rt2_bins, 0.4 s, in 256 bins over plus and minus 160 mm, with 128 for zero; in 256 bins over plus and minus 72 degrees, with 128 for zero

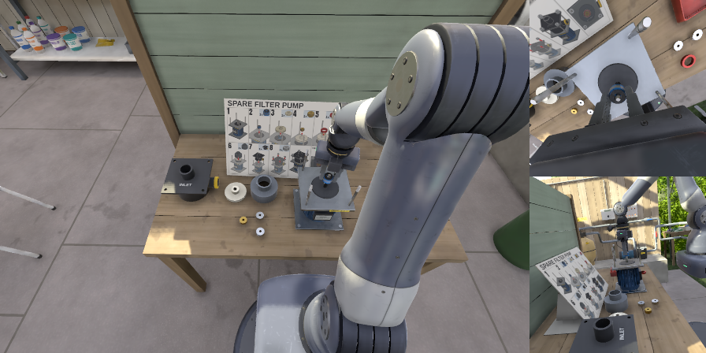R 450 -21 208, -1 0 -100, -24 -97 0, 29. Base. Camera 13 156 800, 59 2 -81, 4 -100 0

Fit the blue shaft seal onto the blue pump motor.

0 128 128 108 128 128 128 255 128 128 128
